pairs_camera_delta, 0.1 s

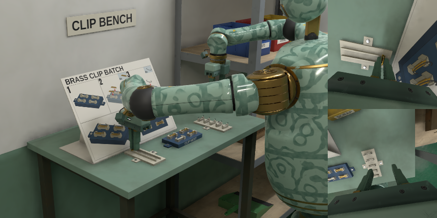R 214 -74 1802, 1 94 34, 67 -26 70, 52. L -101 127 1539, -1 94 34, -74 -23 63, 8. Base. Camera 661, 0 -94 -33

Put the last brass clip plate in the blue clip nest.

R: position x=+0 y=+0 z=+0 | L: position x=+0 y=+1 z=+0 grip=-3 | base forward=+0 left=+0 turn_left=+0.0
